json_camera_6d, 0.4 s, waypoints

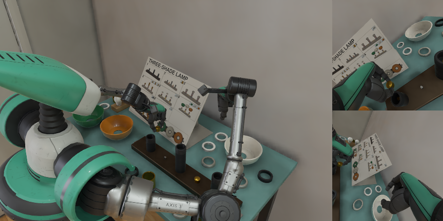R 193 7 951, 1 73 68, 0 -68 73, 15, tips 15 26 124, 16 68 126, 7 44 74, -10 40 66, -21 39 59. L -34 68 1111, 1 82 57, -73 40 -56, 8, tips 15 -29 124, 16 -59 126, 6 -45 63, -10 -42 56, -22 -42 51. Base. Camera 823, -1 -82 -57
{"right": {"position": [0.193, 0.007, 0.951], "rotation": [-1.000, 0.012, 0.008, -0.002, -0.682, 0.732], "gripper": 0.015, "thumb": [0.015, 0.026, 0.124], "index": [0.016, 0.068, 0.126], "middle": [0.007, 0.044, 0.074], "ring": [-0.010, 0.040, 0.066], "little": [-0.021, 0.039, 0.059]}, "left": {"position": [-0.034, 0.068, 1.111], "rotation": [0.686, 0.407, -0.603, -0.727, 0.399, -0.559], "gripper": 0.008, "thumb": [0.015, -0.029, 0.124], "index": [0.016, -0.059, 0.126], "middle": [0.006, -0.045, 0.063], "ring": [-0.010, -0.042, 0.056], "little": [-0.022, -0.042, 0.051]}, "base": [0.000, 0.000, 0.000]}

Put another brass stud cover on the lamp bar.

{"right": {"position": [0.193, 0.007, 0.951], "rotation": [-1.000, 0.011, 0.007, -0.002, -0.682, 0.731], "gripper": 0.015, "thumb": [0.015, 0.026, 0.124], "index": [0.016, 0.068, 0.126], "middle": [0.007, 0.044, 0.074], "ring": [-0.010, 0.041, 0.066], "little": [-0.022, 0.039, 0.059]}, "left": {"position": [-0.009, 0.149, 1.088], "rotation": [0.705, 0.397, -0.587, -0.709, 0.409, -0.575], "gripper": 0.000, "thumb": [0.017, -0.041, 0.121], "index": [0.018, -0.048, 0.122], "middle": [0.006, -0.045, 0.062], "ring": [-0.010, -0.043, 0.056], "little": [-0.022, -0.042, 0.050]}, "base": [0.000, 0.000, 0.000]}
